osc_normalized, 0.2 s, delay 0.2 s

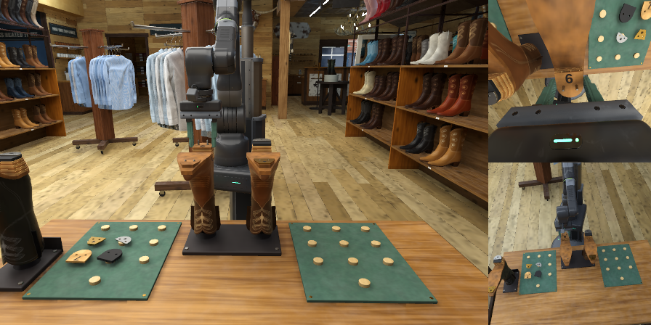R 429 46 1001, 0 0 -100, 28 -96 0, 53. Base. Camera 1266 435 1209, -92 -29 -28, -30 95 -1

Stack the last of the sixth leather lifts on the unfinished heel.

[0.000, 0.000, 0.000, 0.000, 0.000, 0.000, -0.17, 0.000, 0.000, 0.000]
